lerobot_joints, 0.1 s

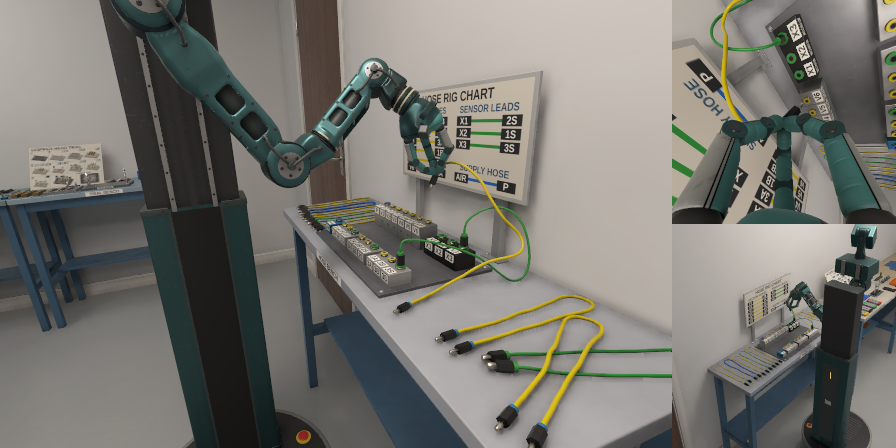R joints -94 29 106 -33 -89 -124, 102 535 1104, -5 41 -91, -85 -50 -17, 3, tips 0 -10 151, 7 4 149, -10 6 152. Torso joints 790. Base. Camera 778 65 1230, -91 30 -30, 33 94 -6
{"j1.pos": -93.7, "j2.pos": 29.0, "j3.pos": 105.7, "j4.pos": -33.0, "j5.pos": -89.5, "j6.pos": -124.0, "grip.pos": 2, "thumb_x.pos": 0.0, "thumb_y.pos": -9.7, "thumb_z.pos": 151.3, "index_x.pos": 7.1, "index_y.pos": 4.1, "index_z.pos": 149.1, "middle_x.pos": -9.9, "middle_y.pos": 5.7, "middle_z.pos": 151.5, "t1.pos": 789.9, "forward.pos": 0.0, "left.pos": 0.0, "turn_left.pos": 0.0}

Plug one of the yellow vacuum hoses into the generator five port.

{"j1.pos": -99.1, "j2.pos": 23.9, "j3.pos": 108.9, "j4.pos": -37.0, "j5.pos": -81.5, "j6.pos": -116.7, "grip.pos": 0, "thumb_x.pos": 0.0, "thumb_y.pos": -6.6, "thumb_z.pos": 149.8, "index_x.pos": 6.2, "index_y.pos": 3.2, "index_z.pos": 148.4, "middle_x.pos": -3.9, "middle_y.pos": 2.7, "middle_z.pos": 148.2, "t1.pos": 789.9, "forward.pos": 0.1, "left.pos": 0.0, "turn_left.pos": 0.0}
